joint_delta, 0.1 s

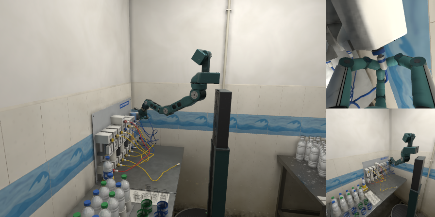R joints 37 54 52 9 -69 90, 594 -467 317, 7 -71 -70, -79 -47 40, 9, tips 0 -10 135, 17 10 139, -8 5 135. Torso joints 828. Base. Camera 247 1632 849, 6 -98 -20, -100 -7 1

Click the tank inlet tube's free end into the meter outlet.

R498507487500509499491t500512490i470483473m520488481 B500500500
